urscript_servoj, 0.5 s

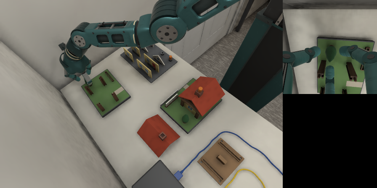R joints 43 41 45 17 -42 151, 537 -400 897, 7 -11 -99, -91 39 -11, 41, tips 0 -29 152, 25 15 153, -25 14 152. Torso joints 768. Base. Camera 493 116 1464, -17 -46 -87, -83 55 -13
servoj([0.7461, 0.7219, 0.7847, 0.2902, -0.7316, 2.6357])
rq_move(184)
set_thumb([0.000, -0.029, 0.152])
set_index([0.025, 0.015, 0.153])
set_middle([-0.025, 0.014, 0.152])
set_torso([0.768])
set_base([0.000, 0.000, 0.0000])

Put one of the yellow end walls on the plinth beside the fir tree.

servoj([0.7469, 0.7190, 0.7909, 0.2898, -0.7352, 2.6365])
rq_move(183)
set_index([0.025, 0.014, 0.153])
set_torso([0.771])
set_base([0.000, 0.000, 0.0005])
